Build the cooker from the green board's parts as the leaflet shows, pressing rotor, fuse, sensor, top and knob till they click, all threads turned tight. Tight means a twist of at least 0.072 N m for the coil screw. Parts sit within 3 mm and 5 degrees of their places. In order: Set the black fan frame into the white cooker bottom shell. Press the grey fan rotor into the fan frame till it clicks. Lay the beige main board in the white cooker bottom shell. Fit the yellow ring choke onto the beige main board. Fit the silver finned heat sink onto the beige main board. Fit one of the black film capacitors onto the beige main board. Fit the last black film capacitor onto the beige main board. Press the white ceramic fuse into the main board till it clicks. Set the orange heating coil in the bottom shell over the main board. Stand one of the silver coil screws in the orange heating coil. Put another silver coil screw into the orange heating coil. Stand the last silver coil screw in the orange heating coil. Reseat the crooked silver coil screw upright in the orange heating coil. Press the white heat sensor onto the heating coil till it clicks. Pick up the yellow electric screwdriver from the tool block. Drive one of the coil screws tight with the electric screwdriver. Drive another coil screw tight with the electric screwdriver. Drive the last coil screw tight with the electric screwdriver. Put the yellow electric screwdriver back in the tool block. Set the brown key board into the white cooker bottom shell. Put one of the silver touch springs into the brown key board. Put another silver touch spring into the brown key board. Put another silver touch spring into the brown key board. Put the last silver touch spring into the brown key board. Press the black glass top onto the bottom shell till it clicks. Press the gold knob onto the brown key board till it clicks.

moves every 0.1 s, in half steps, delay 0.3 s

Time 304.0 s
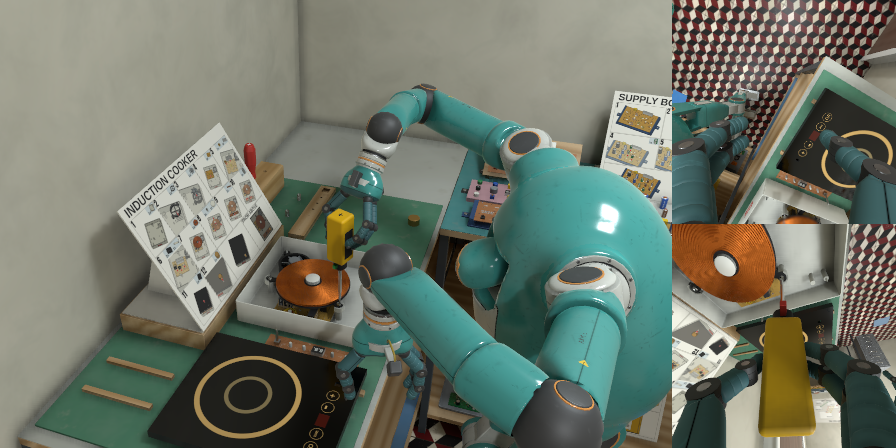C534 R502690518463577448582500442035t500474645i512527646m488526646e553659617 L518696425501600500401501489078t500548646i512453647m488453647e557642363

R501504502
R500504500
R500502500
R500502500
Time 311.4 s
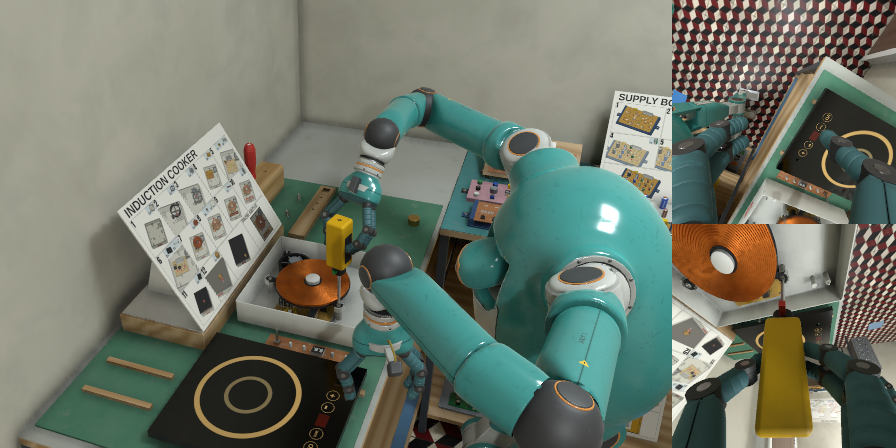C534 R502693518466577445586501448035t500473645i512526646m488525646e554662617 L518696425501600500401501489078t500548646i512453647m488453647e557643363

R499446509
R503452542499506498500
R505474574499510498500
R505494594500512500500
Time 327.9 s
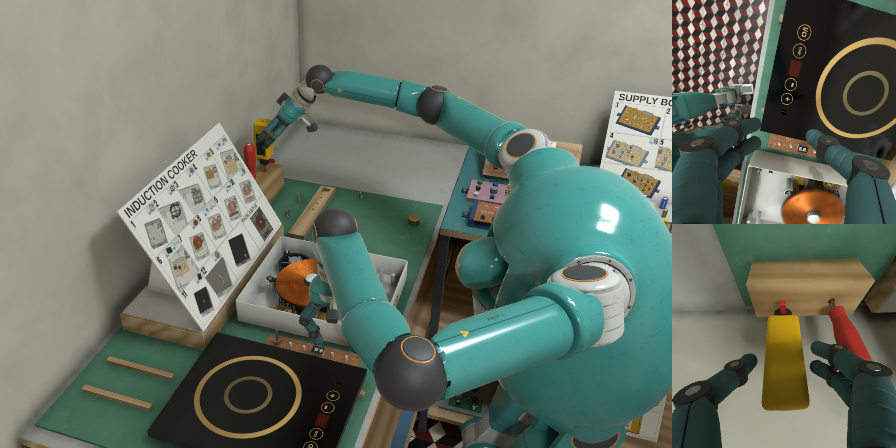C534 R456700653441578520470501405061t500460645i512538647m488538646e562663622 L499707466501600500401501515045t500531645i512468646m488469646e523654393

R560502427518462475500 L467560577501514502500
R570500414521452472500 L477578549501508502500
R577502405524448468500 L490580522501504502500
R578502402524448468500 L498566505
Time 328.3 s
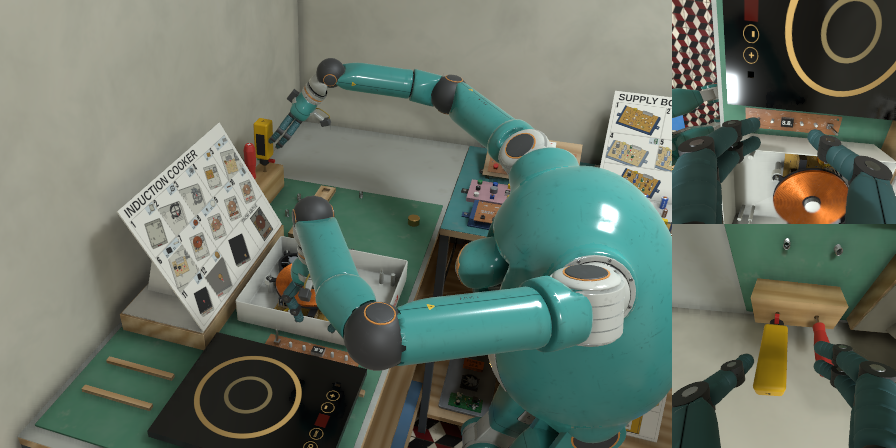C534 R467695643446582517488512402066t500458645i512541646m488541646e574655627 L490716489501600500405501530052t500535645i512466646m488466646e513661419

R578502402519446468500 L499544498
R578502402515442470500 L499524498
R578502402514440470500 L500508500
R578504402511440469500 L502504499
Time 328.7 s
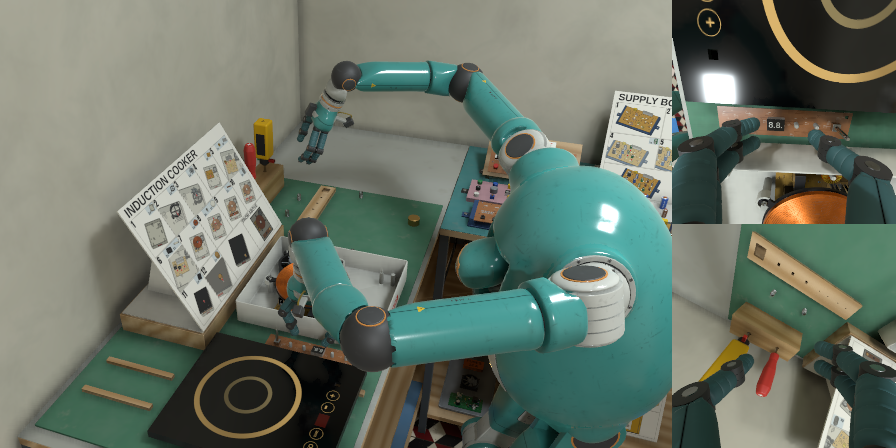C534 R482696625457589514524526406066t500458645i512541646m488541646e580651629 L488730492501600500405501532052t500535645i512466646m488466646e512668422

R576502403509440470500 L500502500
R576502403508440473500
R578502402506440474500 L500500500
R576502403503438475500
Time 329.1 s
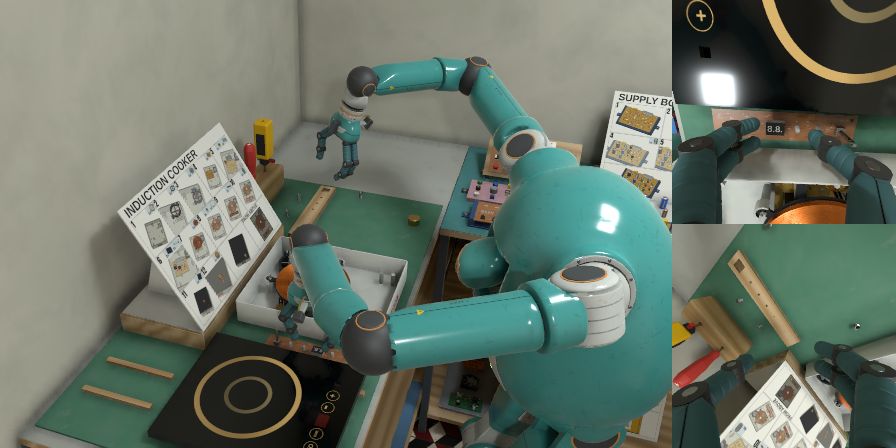C534 R501696602475596507570523433066t500458645i512541646m488541646e584646629 L488732492500600500405500532052t500535645i512466646m488466646e513669422

R572502409499440477500
R565502416497448477500
R552502433499458481500e469506493
R538502451499468487500
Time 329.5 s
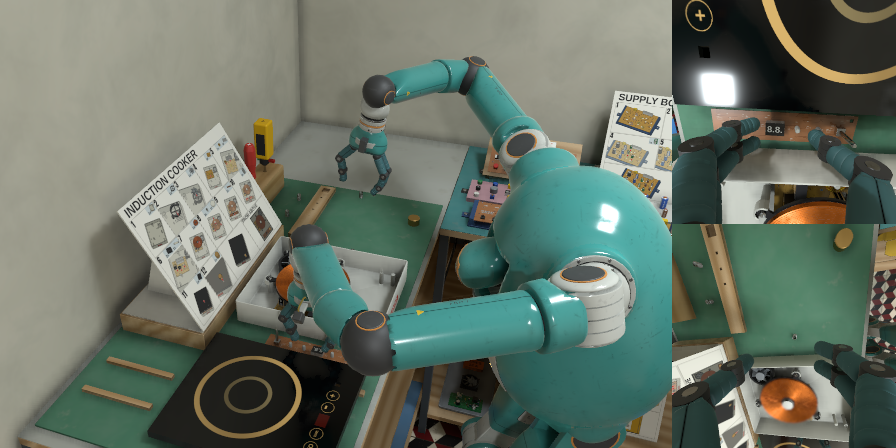C534 R516697584488599503593512467066t500458645i512541646m488541646e583646629 L488732492500600500405500532052t500535645i512466646m488466646e513669422

R523500471499482492500
R512502486498492496500
R502500495499496498500
hold
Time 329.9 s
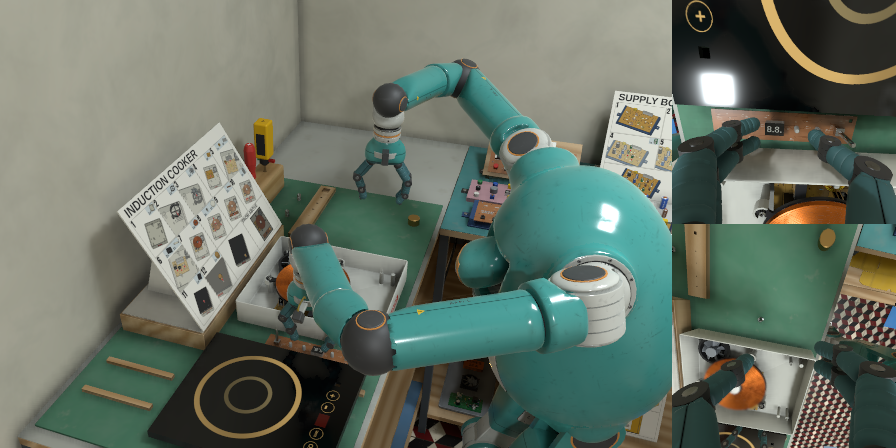C534 R527697571499600500600501495066t500458645i512541646m488541646e576648627 L488732492500600500405500532052t500535645i512466646m488466646e513669422

hold
R500500500
L501502502
L503516507
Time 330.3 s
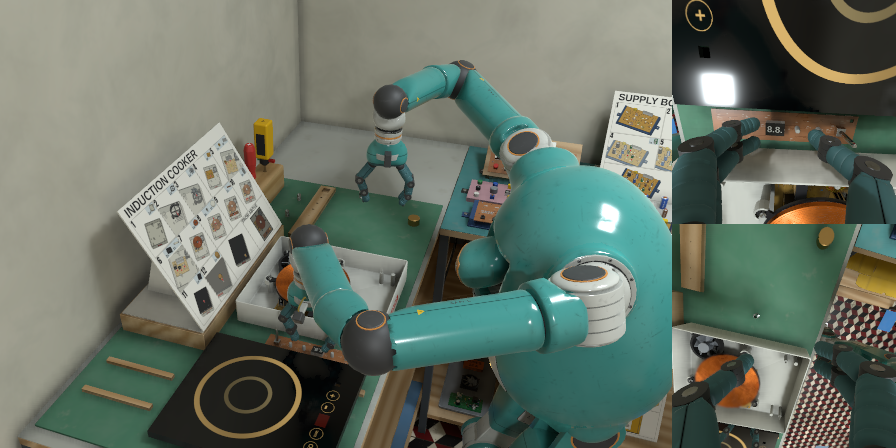C534 R528697570500600500600500497066t500458645i512541646m488541646e576648627 L488732492500600500405500532052t500535645i512466646m488466646e513669422

L505530513500502500500
L504534509
L500528504
L501516502
hold
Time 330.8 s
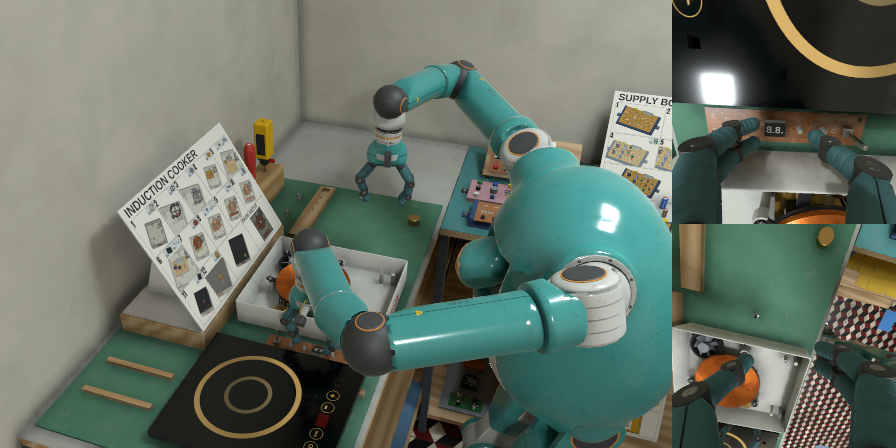C534 R528697570500600500600500497066t500458645i512541646m488541646e576648627 L489737494500600500405500532052t500535645i512466646m488466646e513672424

hold
Lt500495500i500505500m500504500
hold
Lm500504500
Lt500496500i500504500m500504500
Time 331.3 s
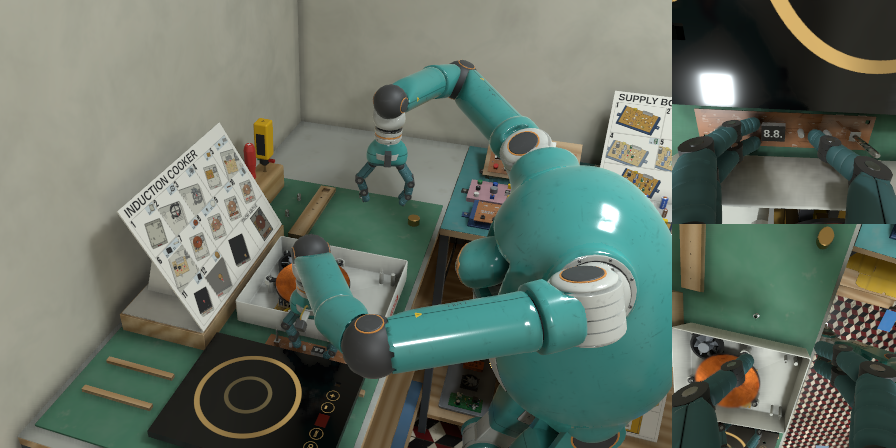C534 R528697570500600500600500497066t500458645i512541646m488541646e576648627 L489739494500600500405500532052t500535645i512466646m488466646e513673424

Lt500501500i500499500m500504500
Lm500504500
Lt500495499i500503500m500502500
Lt500489498i500507499m500505499
Lt500484496i500511498m500508498
Lt500486497i500509498
